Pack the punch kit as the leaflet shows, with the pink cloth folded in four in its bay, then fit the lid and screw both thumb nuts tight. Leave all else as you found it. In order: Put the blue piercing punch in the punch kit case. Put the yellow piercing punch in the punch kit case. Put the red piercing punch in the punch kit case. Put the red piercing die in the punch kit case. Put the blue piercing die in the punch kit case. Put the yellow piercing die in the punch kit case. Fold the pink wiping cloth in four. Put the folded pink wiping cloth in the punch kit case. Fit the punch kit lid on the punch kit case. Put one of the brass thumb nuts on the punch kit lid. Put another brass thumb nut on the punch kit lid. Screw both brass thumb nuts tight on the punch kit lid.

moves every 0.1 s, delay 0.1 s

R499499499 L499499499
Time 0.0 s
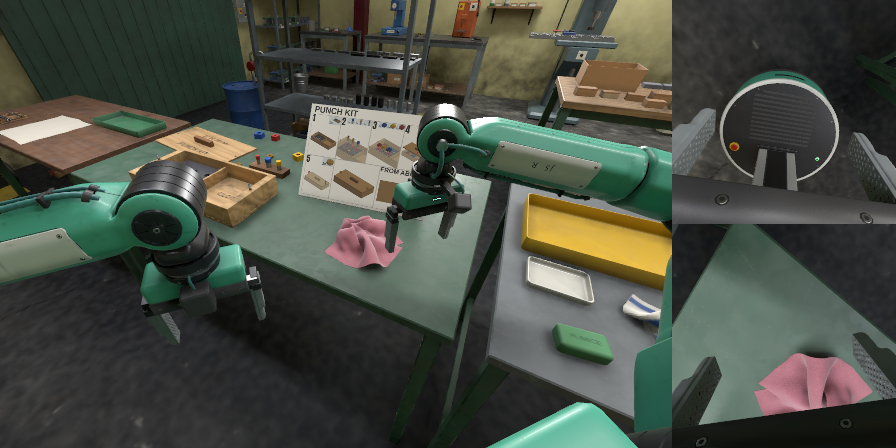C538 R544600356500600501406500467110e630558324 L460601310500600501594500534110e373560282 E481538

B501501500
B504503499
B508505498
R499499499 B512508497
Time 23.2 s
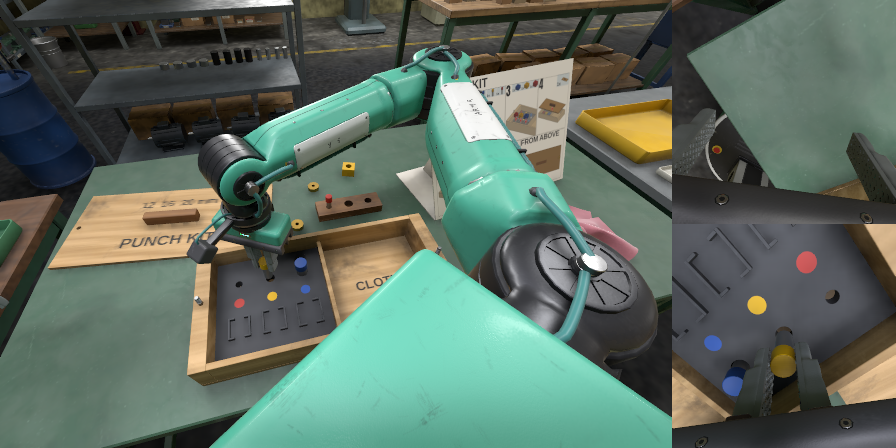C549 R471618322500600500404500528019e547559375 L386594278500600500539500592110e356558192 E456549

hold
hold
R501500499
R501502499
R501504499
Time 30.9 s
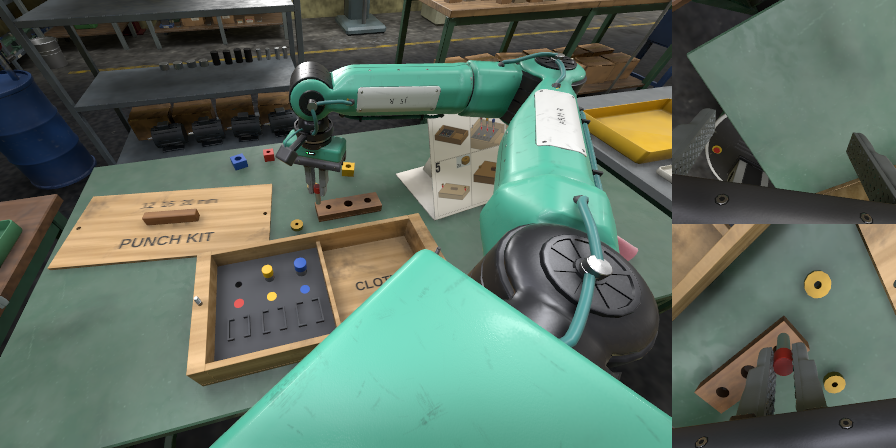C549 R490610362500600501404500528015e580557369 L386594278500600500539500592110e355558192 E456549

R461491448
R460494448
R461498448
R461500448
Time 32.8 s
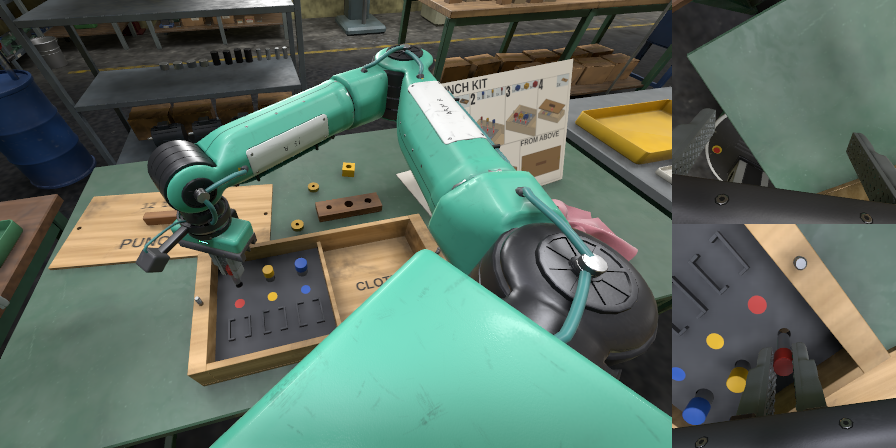C549 R457618319500600500404500528015e531558374 L386594278500600500539500592110e356558192 E456549

hold
hold
R500500499
R500503499
R500505499
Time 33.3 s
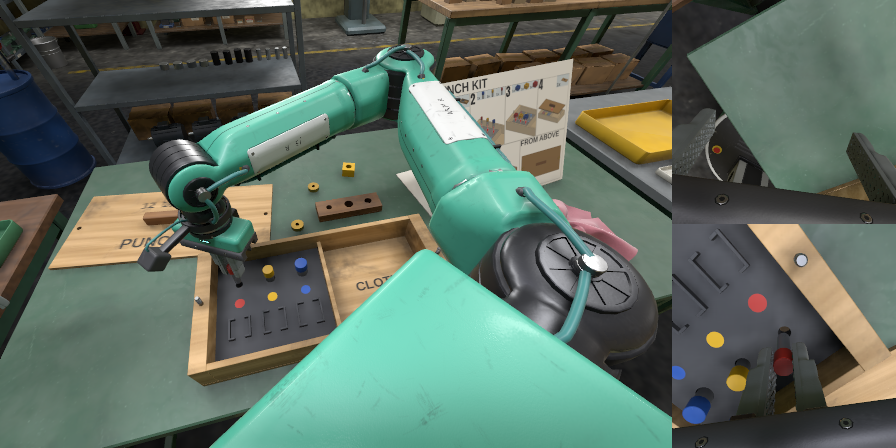C549 R457618319500600500404500528015e532558374 L386594278500600500539500592110e356558192 E456549

R500505499
R501504499
R501504499
R501505499
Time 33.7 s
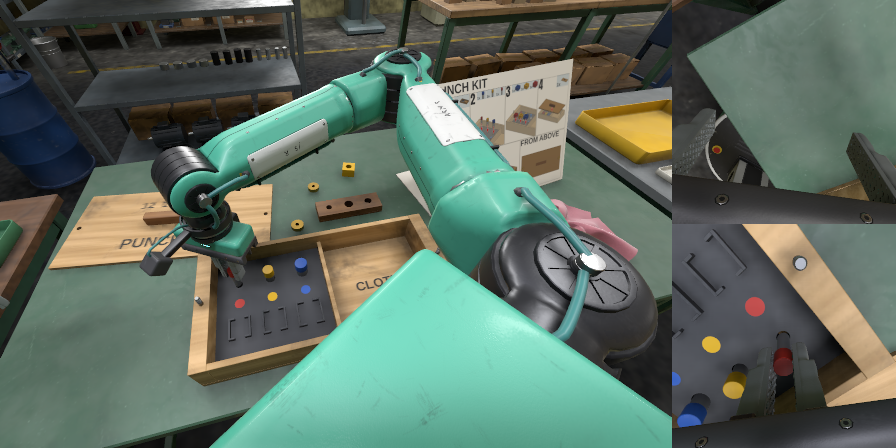C549 R457621319500600500404500528015e531560374 L386594278500600500539500592110e356558192 E456549

R501505499
R501505499
R500504499
R500504499
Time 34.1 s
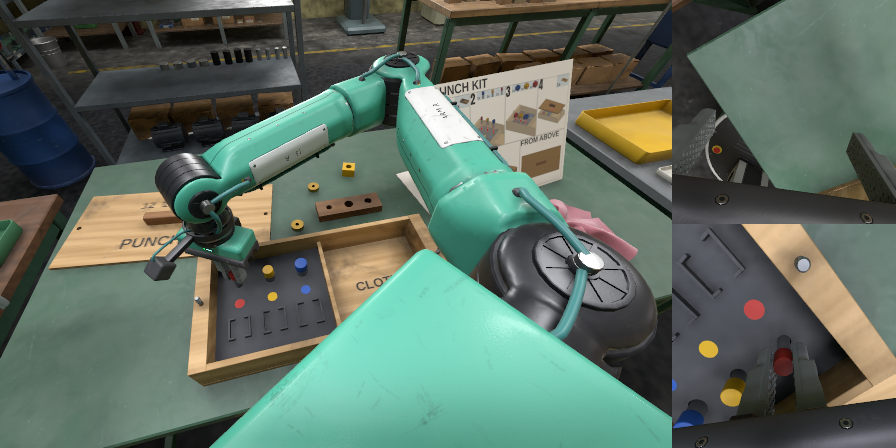C549 R457623319500600500404500528015e531561374 L386594278500600500539500592110e356558192 E456549

R501505500
R501505500
R501504499
R501502499
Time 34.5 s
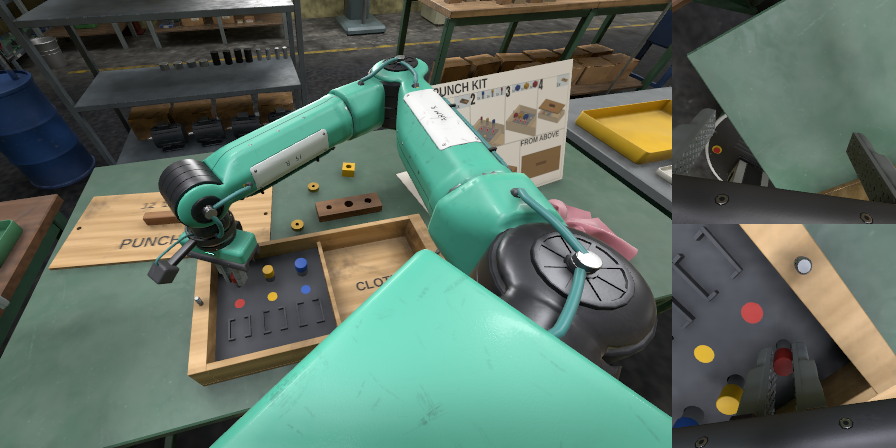C549 R457626319500600500404500528015e531562374 L386594278500600500539500592110e356558192 E456549

hold
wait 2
R501500500500500500510
hold
hold
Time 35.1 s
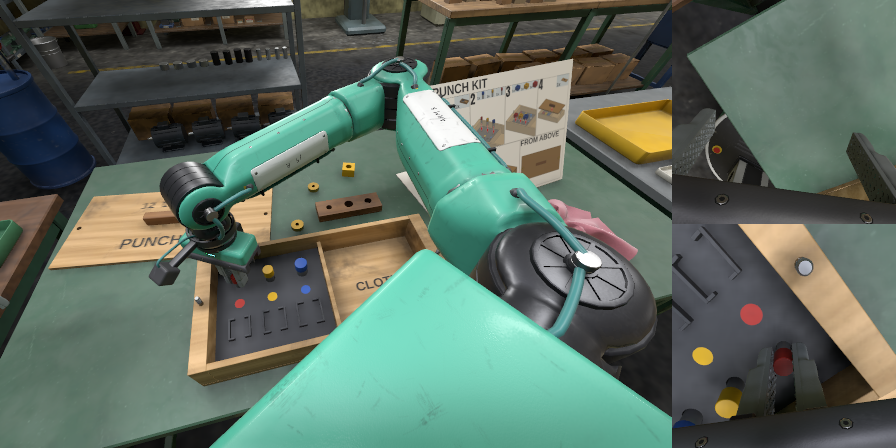C549 R457626319500600500404500528025e531563374 L386594278500600500539500592110e356558192 E456549

hold
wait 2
R501493499
R501486500501500500503
R500479505
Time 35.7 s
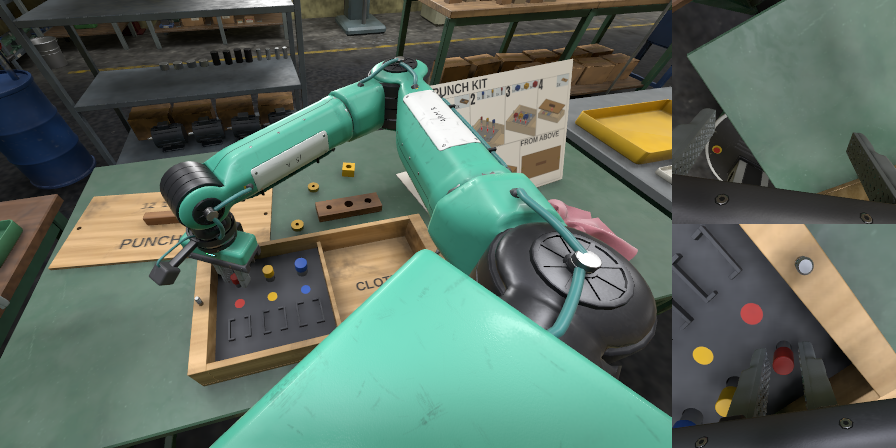C549 R457624319500600500404500528025e531561374 L386594278500600500539500592110e356558192 E456549

R500476513500500500505
R500480529e516488501
R500488543500500500503
R499494554
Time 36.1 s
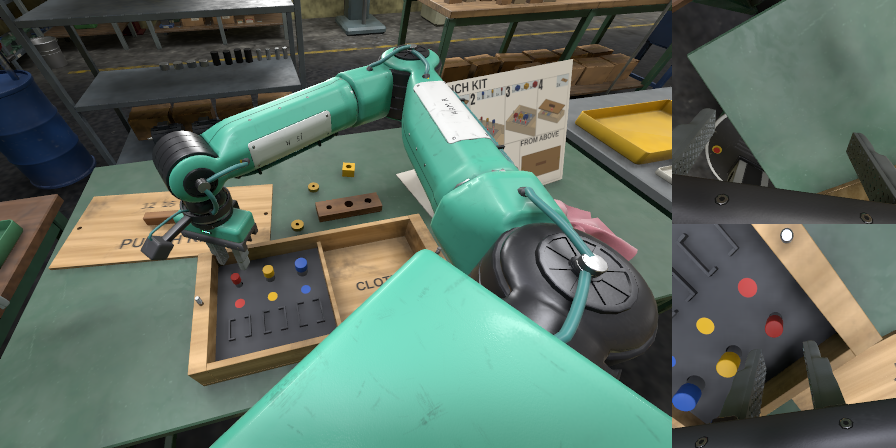C549 R457616329500600500404500528035e538557375 L386595278500600500539499592110e356558192 E456549

R499499559500500500504
R499502562
R499503562501500500504
R499504561501501500500
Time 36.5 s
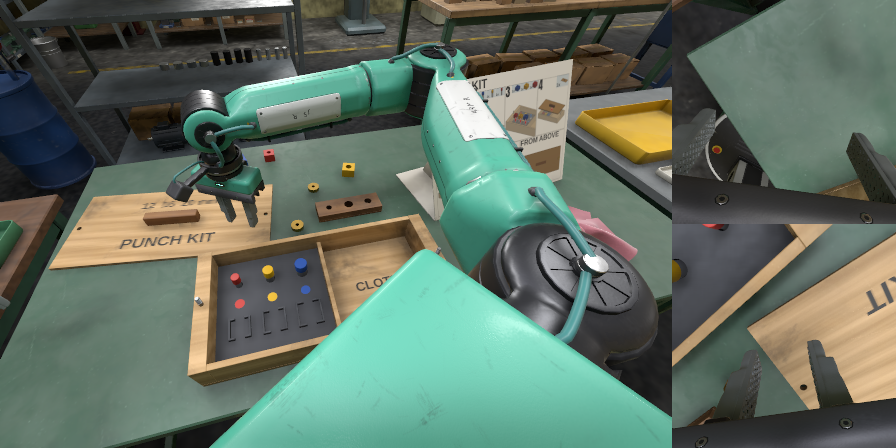C549 R456616351500600500404500528039e545558375 L386595278500600500539500592110e356558192 E456549

R498504560501501500504e503501500
R498504561e498500500
R498504561501500500504e494502500
R498504561e489503500
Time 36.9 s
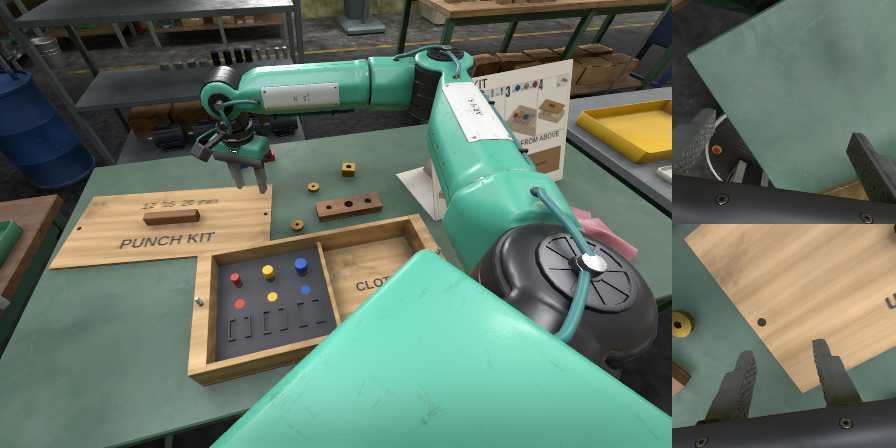C549 R455618382500600500404501529051e547559375 L386594278500600500539500592110e356558192 E456549

R498504561501500500503
R498504562
R498504561
R498504557
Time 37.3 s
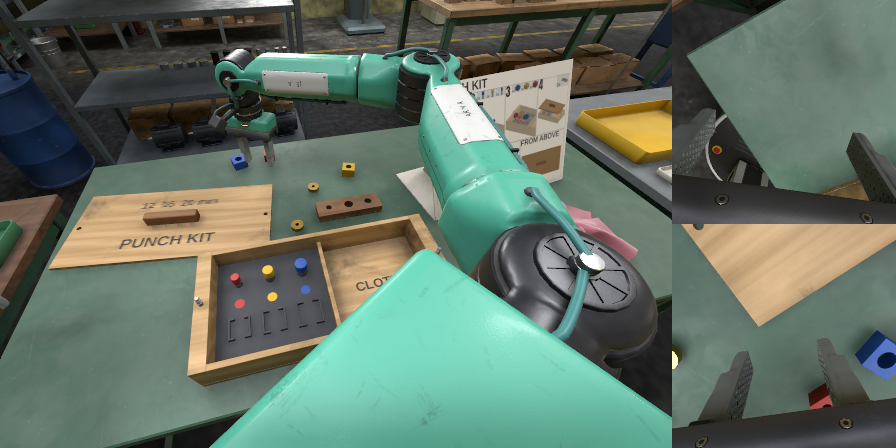C549 R455620409501600499404501529054e539561375 L386594278500600500539500592110e356558191 E456549

R498504552
R498503539501501501500
R498501524501501501503
R499500510
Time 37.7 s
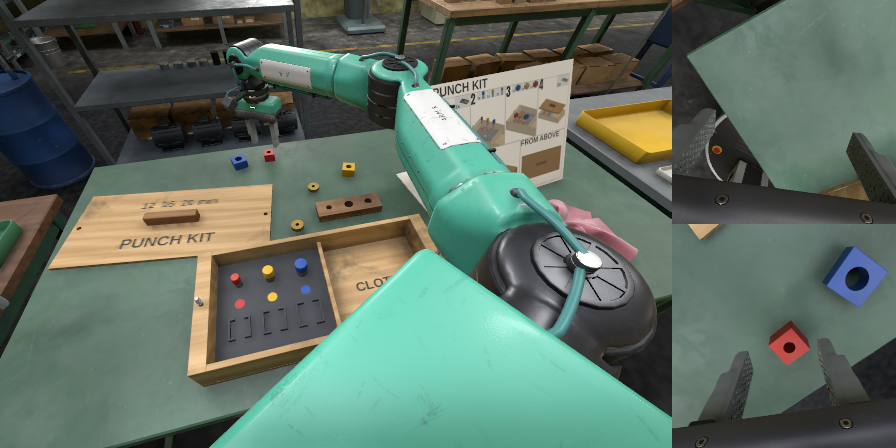C549 R454621428500600499404500530054e530562373 L386594278500600500539500592110e356558191 E456549

hold
R500499499
hold
hold
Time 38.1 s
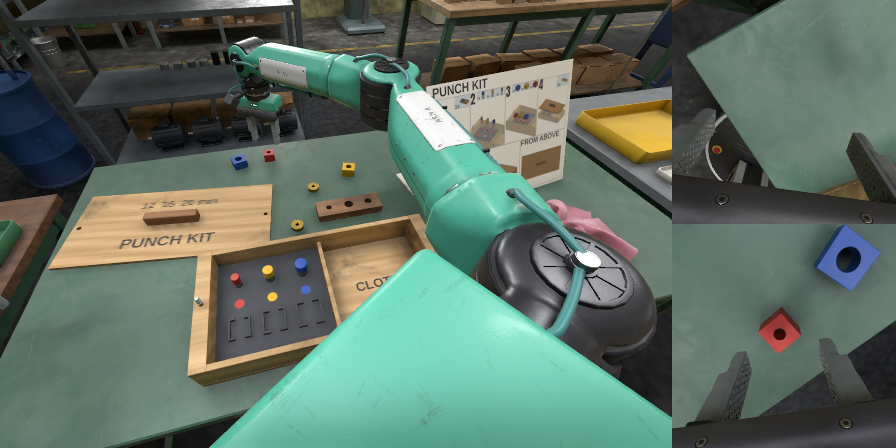C549 R454621431500600500405500530057e527562373 L386594278500600500539500592110e356558191 E456549

hold
hold
hold
R500498498
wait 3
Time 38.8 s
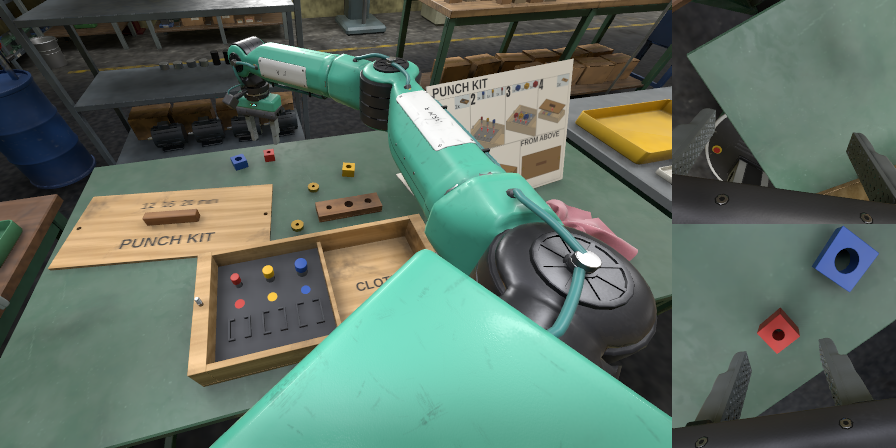C549 R454621431500600500405500530057e527562373 L386594278500600500539500592110e356558191 E456549

R501501499500493500500
R501502498500486500500
R502504497500478500500
R503506497500472500500
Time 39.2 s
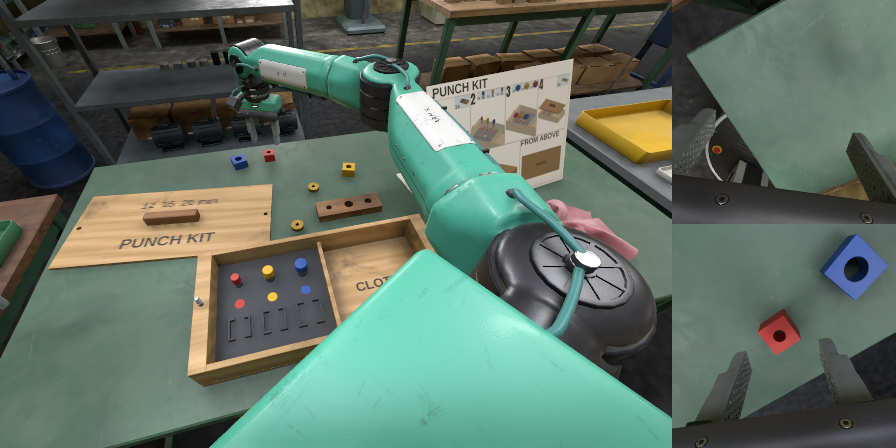C549 R454623431500600500401500510057e528563373 L386594278500600500539500592110e356558191 E456549

R503509498500473500500
R502512498500478500500
R501516498500487500500
R501519498
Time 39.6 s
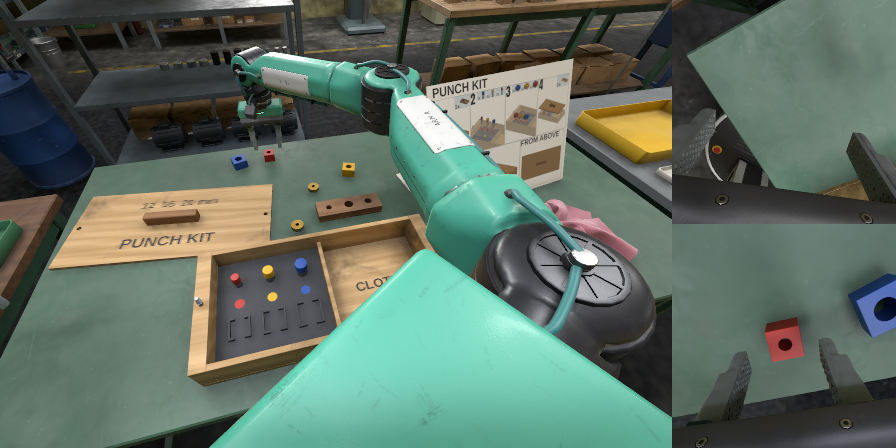C549 R455628430501600500402501478057e528566373 L386594278500600500539500592110e356558191 E456549

R500516498
R501511498
R501505499
hold
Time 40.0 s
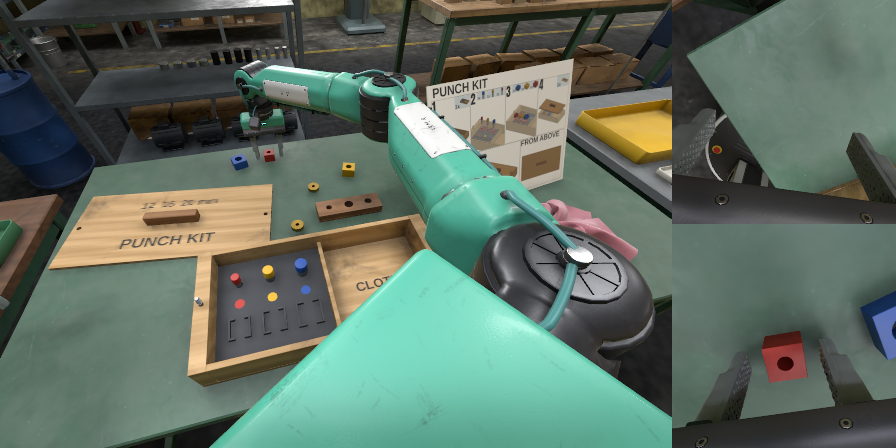C549 R455634430501600500403501477057e528568373 L386594278500600500539500592110e356558191 E456549

hold
hold
R501498499500500500460
R501498499500500500460
R500499499501500501460
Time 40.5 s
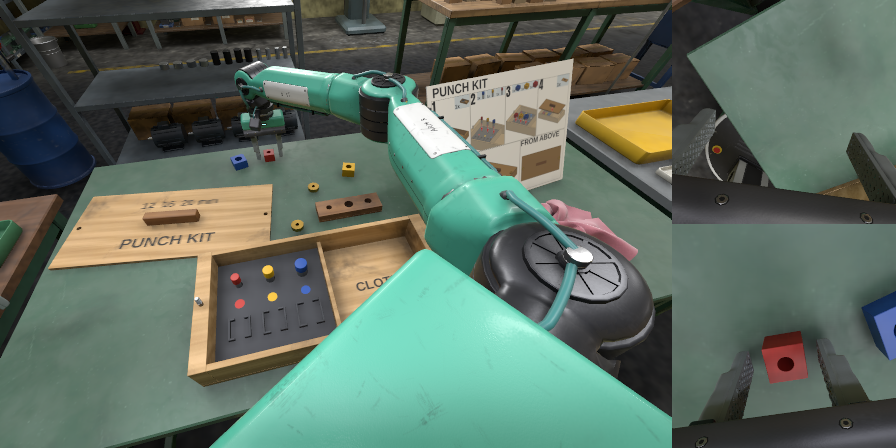C549 R455634430501600500403501478032e527568373 L386594278500600500539500592110e356558191 E456549

R500499499501500501490
R501499499500500500490
R501499499500500500490
R501499499500500500500
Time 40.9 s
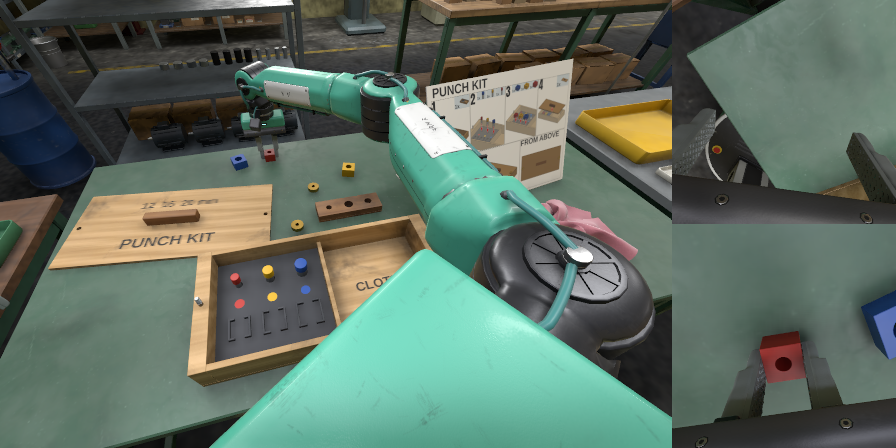C549 R455634430500600500403500478030e528568373 L386594278500600500539500592110e356558191 E456549

hold
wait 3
R500493498
R500486495500501500500
R501479484500505500500
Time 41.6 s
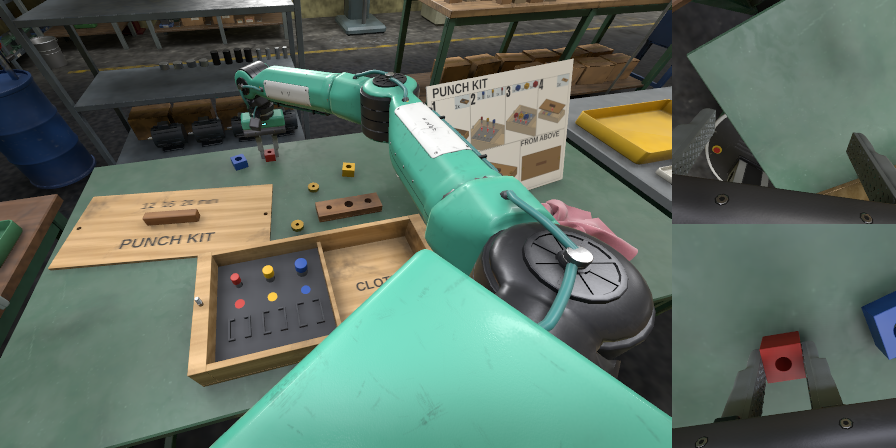C549 R455633430500600500403500478030e528568373 L386594278500600500539500592110e356558191 E456549

R503476470499509500500
R504478455499514500500e528488503
R504482443499519501500e530489503
R505486436498521500500
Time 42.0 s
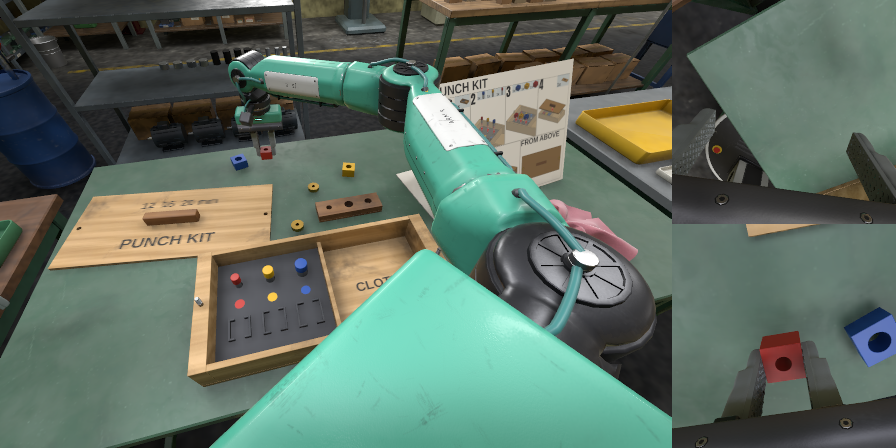C549 R455624415500600500400500495030e542562375 L386595277500600500539500592110e356558191 E456549

R505488434497521500500
R504488433497521500500
R505487434497522500500
R505487434497522500500
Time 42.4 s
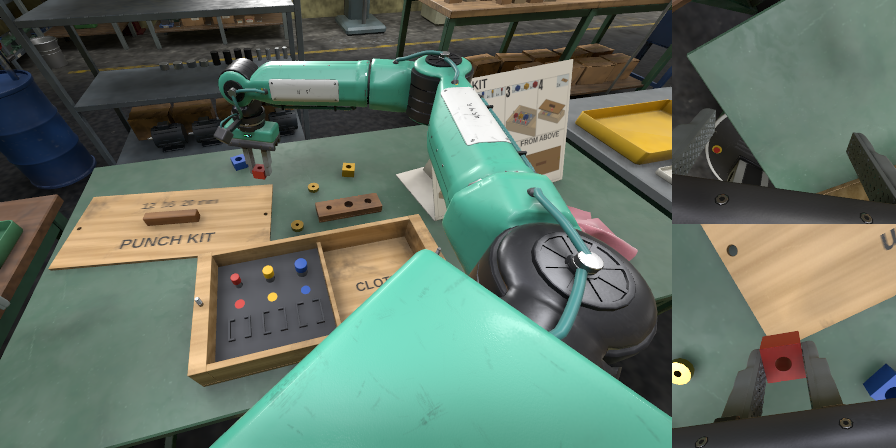C549 R457619387498600498404499527030e551560375 L386595278500600500539500592110e356558191 E456549

R504488434498521500500e503494500 Le500501501
R504488434498522499500e499492500
R504488433497522499500e493495500
R505488433497521499500e489496500
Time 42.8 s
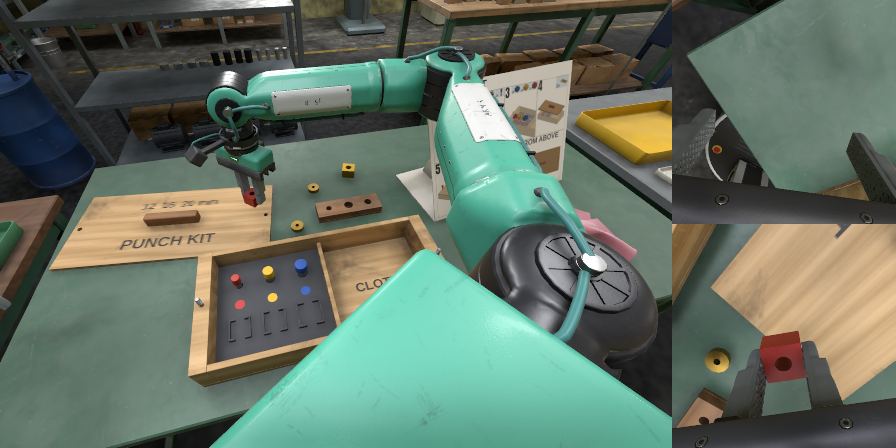C549 R459615358497600496418500557030e551558375 L386595278500600500539500592110e356559192 E456549

R505489434497521499500e485493500
R504490434497522500500
R504490433497522499500
R504491433497522499500
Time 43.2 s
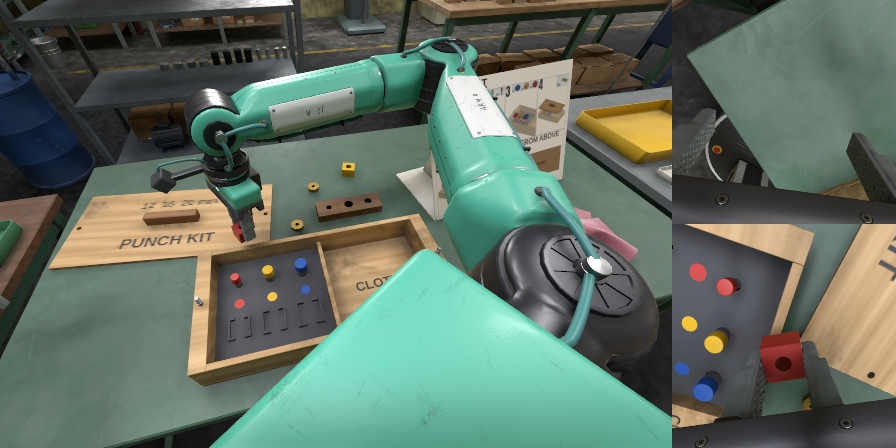C549 R460610330496600494440503580030e544554375 L386594278500600500539500592110e356559192 E456549

R504494435497521499500
R504502442498520499500
R504512453498517499500e466502495
R503523470498512499500e476509496
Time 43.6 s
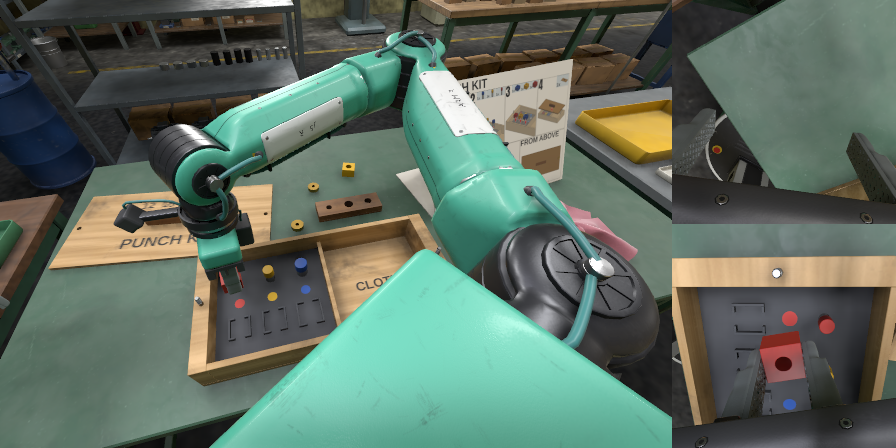C549 R462610304495600492467506594030e529553373 L386594278500600500539500592110e356559192 E456549

R502529485498507500500e488516498
R501523494499503500500
R501514498
R501506499
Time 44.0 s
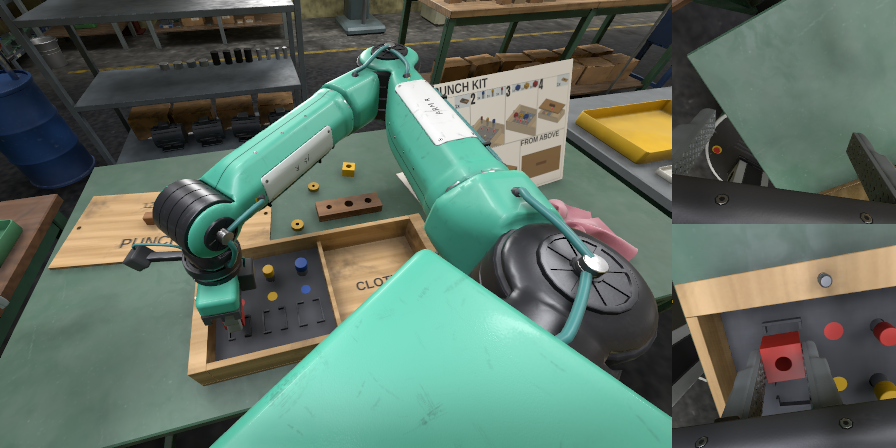C549 R462621298495599491476508597030e525558372 L386594278500600500539500592110e356558192 E456549

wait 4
R501499500
hold
R501500500
hold
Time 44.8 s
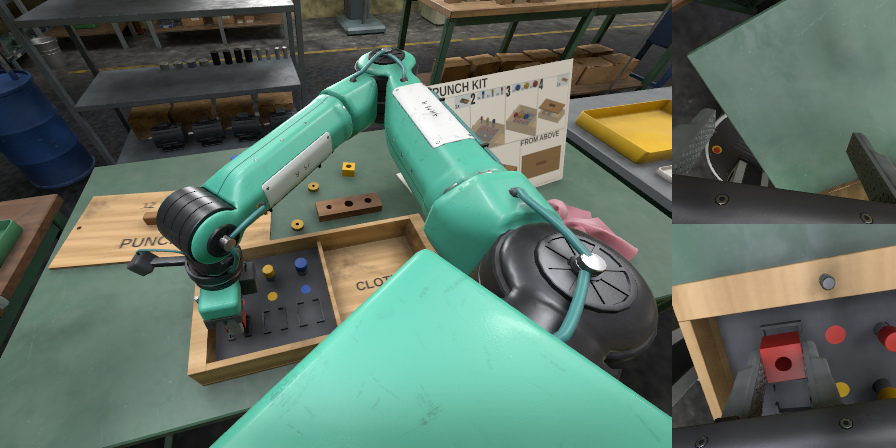C549 R462622298495599491476507597030e525559373 L386594278500600500539500592110e356558192 E456549

R501499500
hold
R501502498500501501500
R500505497
R500506497
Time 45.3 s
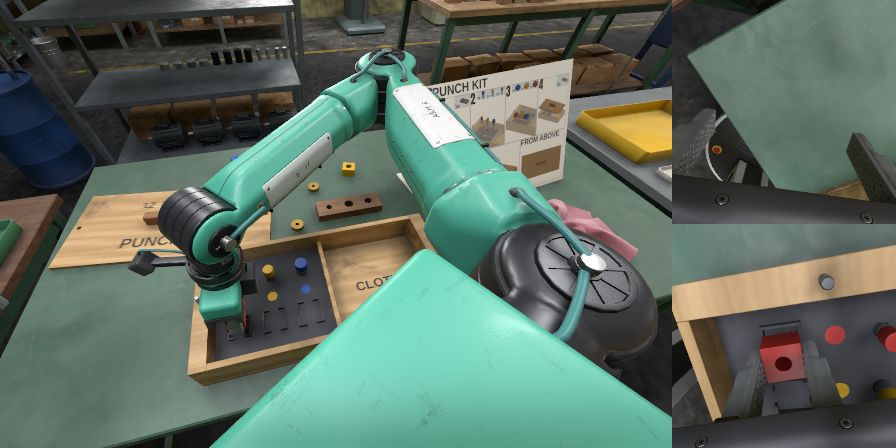C549 R462623298494599491477507597030e525560373 L386594278500600500539500592110e356558192 E456549

R500505499
R502503501
R503501502
R502501501503500498500
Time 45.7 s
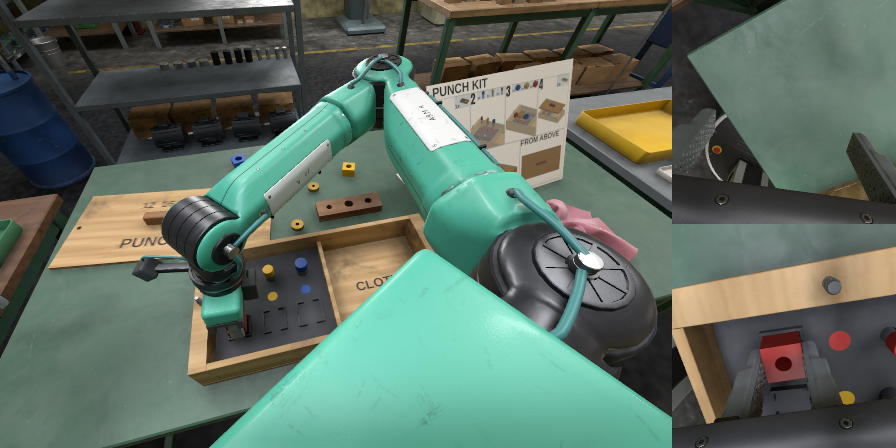C549 R462625298494599491477507597030e525561373 L386594278500600500539500592110e356558192 E456549

R501501500506500497500
R500503500506500496500
R500504499505500497500
R500505499503500498500
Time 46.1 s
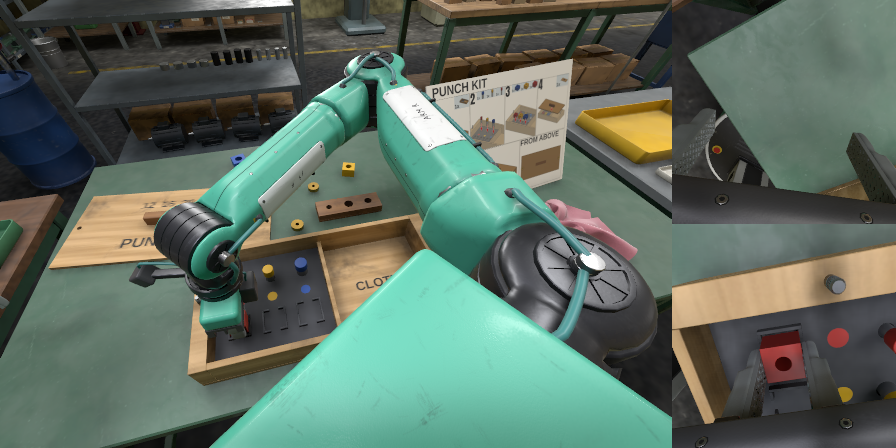C549 R462625298498600498477501597030e518559371 L386594278500600500539500592110e356559192 E456549

hold
hold
R501500500497500500500
R501496500495500501500
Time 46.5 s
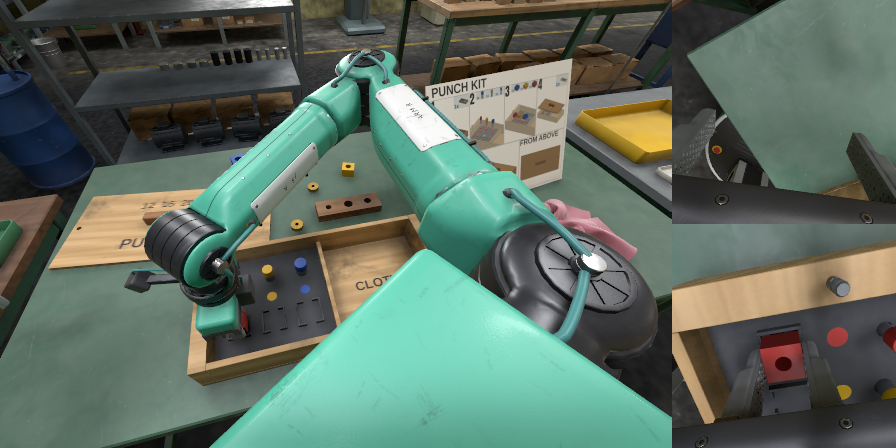C549 R462625298499600500477499597030e518559371 L386594278500600500539500592110e355559192 E456549

R501491500494500503500
R502488500494500505500
R502492500496500503500
hold
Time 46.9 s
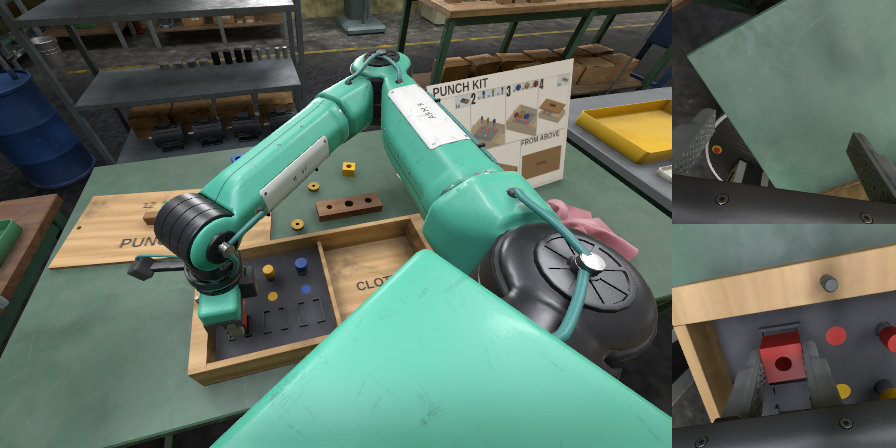C549 R462623298495600492477506597030e524559373 L386594278500600500539500592110e356558192 E456549

hold
hold
hold
R501502498
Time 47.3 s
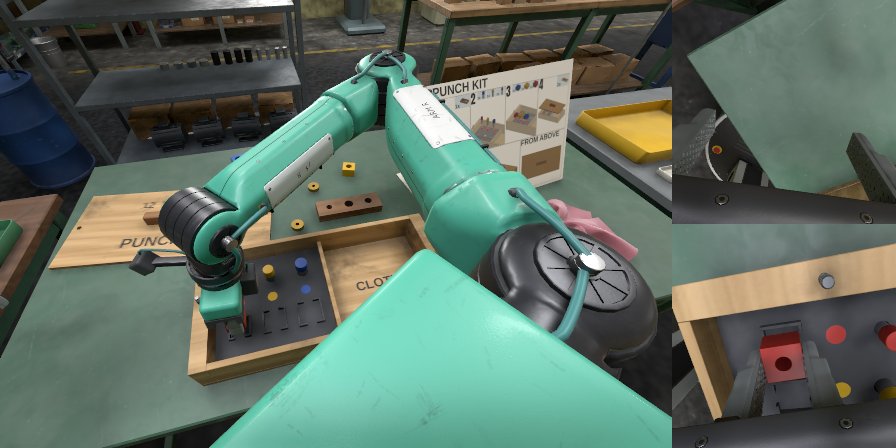C549 R462622298494599491477507597030e525560373 L386594278500600500539500592110e356558192 E456549

R500505497
R499506497
R500505499
R502502501
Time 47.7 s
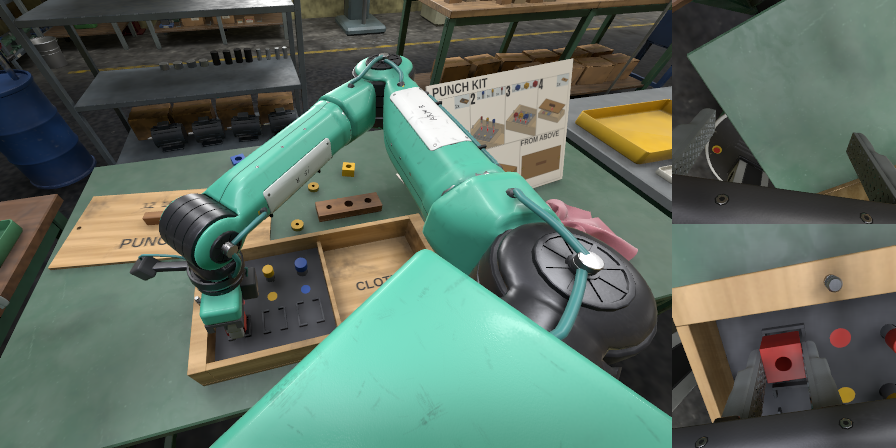C549 R462625297495599491477507597030e524561373 L386594278500600500539500592110e356558192 E456549

R503501502
R502501501503500498500
R501501500506500497500
R500502499506500497500
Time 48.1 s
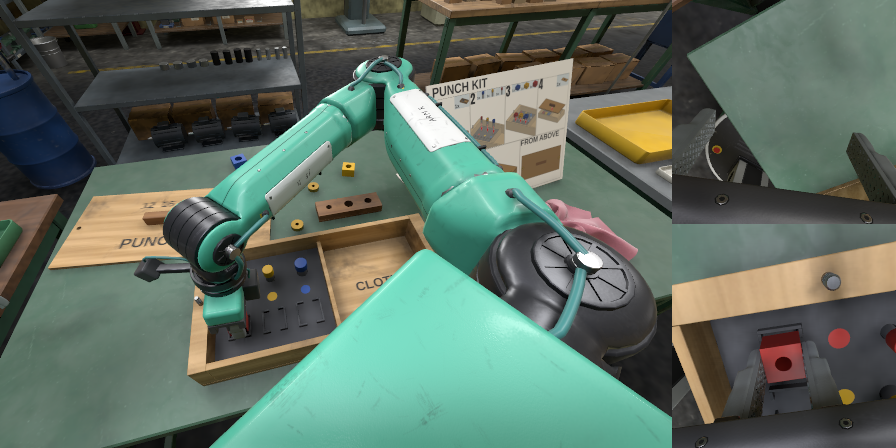C549 R462626298496600494477505597030e521561372 L386594278500600500539500592110e355558192 E456549

R500503499505500497500e485494496
R500501499
hold
hold
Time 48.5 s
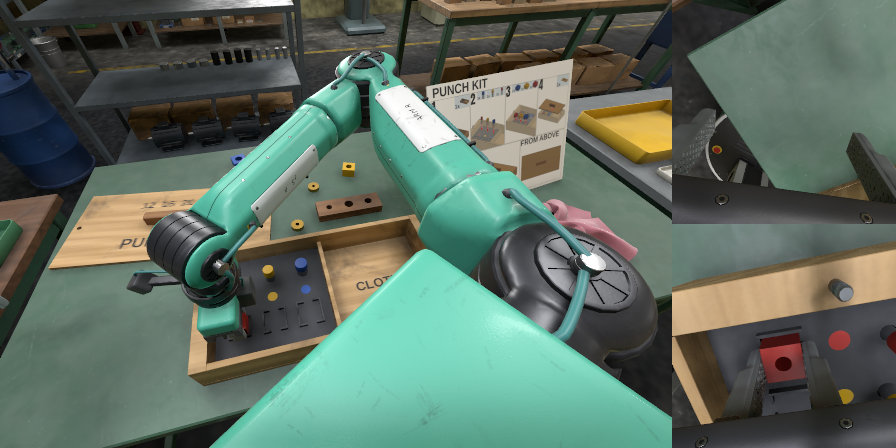C549 R462627298500600500477500597030e517559371 L386594278500600500539500592110e356558192 E456549

R501499499500500500510
hold
hold
R501500500
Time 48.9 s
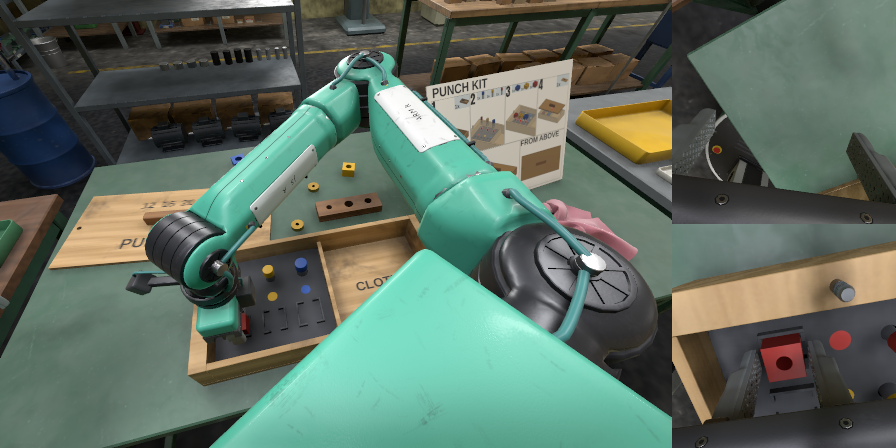C549 R462627298500600500477500597040e517559371 L386594278500600500539500592110e356558192 E456549

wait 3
R501493499
R501485500
R500473503
R499465508500499500504
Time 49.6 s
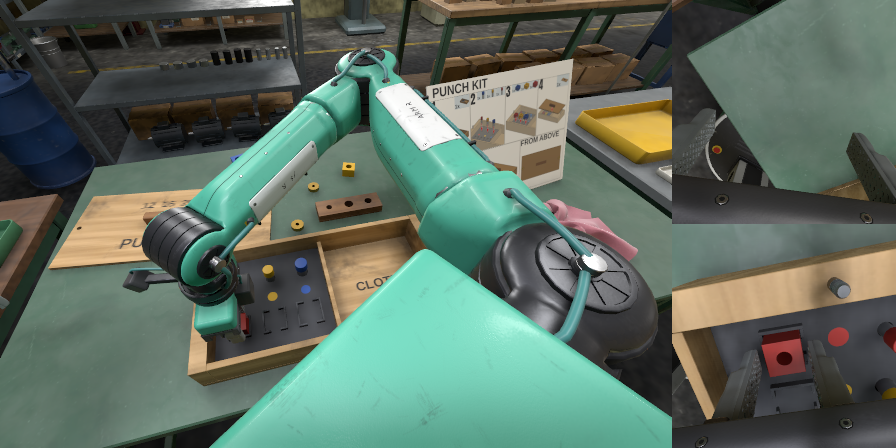C549 R462622298500600500477500597040e518555371 L386594278500600500539500592110e356558192 E456549

R496468521500498500500
R492475536500497500503
R489487550500496500500e531496506
R488498558500496500500e530501505
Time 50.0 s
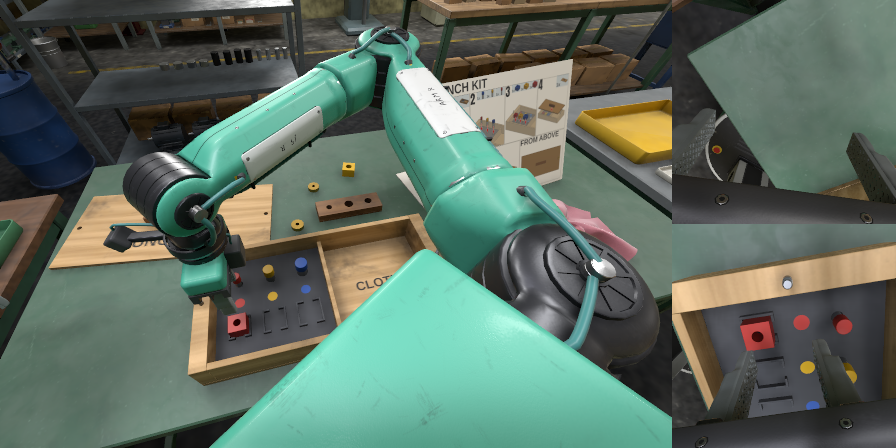C549 R459610310500600500474500596047e529551373 L386594278500600501539499592110e356558192 E456549

R487504561500496500500
R486506562500496500505
R486507562501495500500
R486507562501495501503
